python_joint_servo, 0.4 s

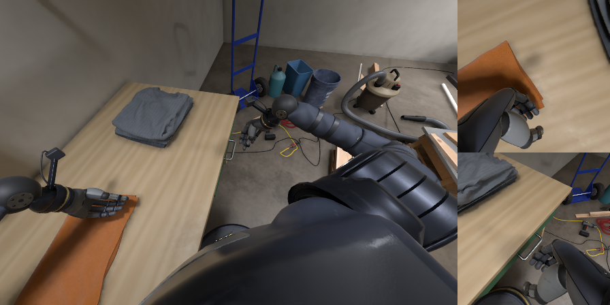R joints 0 62 -8 127 63 -75 71, 403 -261 874, -20 56 -80, 85 -31 -43, 32, tips 15 23 124, 21 70 125, 4 70 125, -13 71 122, -28 73 109. L joints 81 70 -99 121 86 -63 113, 401 204 879, -26 -73 -64, -39 -53 76, 20, tips 15 -30 124, 21 -64 125, 4 -65 125, -12 -65 122, -27 -67 109. Torso joints 681. Base. Head -28 57. Camera 111 -33 1378, 47 -26 -84, -48 -88 0
right.servo_j([-0.007, 1.083, -0.139, 2.211, 1.099, -1.301, 1.233])
right.gripper.move(0.032)
right.move_thumb(0.015, 0.023, 0.124)
right.move_index(0.021, 0.070, 0.125)
right.move_middle(0.004, 0.070, 0.125)
right.move_ring(-0.013, 0.071, 0.122)
right.move_little(-0.028, 0.073, 0.109)
left.servo_j([1.406, 1.213, -1.727, 2.117, 1.504, -1.108, 1.972])
left.gripper.move(0.020)
left.move_thumb(0.015, -0.030, 0.124)
left.move_index(0.021, -0.064, 0.125)
left.move_middle(0.004, -0.065, 0.125)
left.move_ring(-0.012, -0.065, 0.122)
left.move_little(-0.027, -0.067, 0.109)
torso.move(0.681)
base.move(0.000, 0.000, 0.000)
head.move(-0.497, 1.000)

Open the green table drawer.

right.servo_j([-0.300, 1.124, 0.053, 2.248, 1.048, -1.027, 1.031])
right.move_ring(-0.013, 0.070, 0.122)
left.move_thumb(0.015, -0.029, 0.124)
left.move_index(0.021, -0.064, 0.126)
left.move_middle(0.004, -0.066, 0.125)
